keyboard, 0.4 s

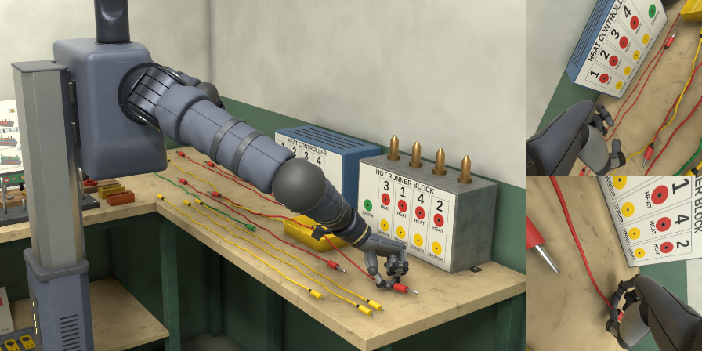R 285 688 1397, 30 86 -42, 81 0 59, 0, tips 18 37 107, 21 52 109, 7 44 66, -10 42 59, -22 41 53. L -103 564 2035, -20 96 21, -94 -12 -32, 13, tips 17 -27 106, 18 -67 108, 6 -43 74, -10 -40 66, -22 -39 60. Base. Camera 1542, 0 29 96, 100 0 0

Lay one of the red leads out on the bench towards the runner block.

R> thumb 0 3 -2 index 0 -2 -2 ring 0 -1 2 little 0 0 1 L> a34 f61 w10 i12 q16 j1
